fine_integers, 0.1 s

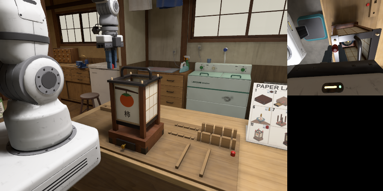R 410 41 384, 0 0 -100, 100 -5 0, 17. Base. Camera -166 -444 482, 83 48 -30, 50 -87 -2
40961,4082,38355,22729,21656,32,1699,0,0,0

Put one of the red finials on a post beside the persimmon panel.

41028,4346,36540,22725,21654,51,0,4,2,0
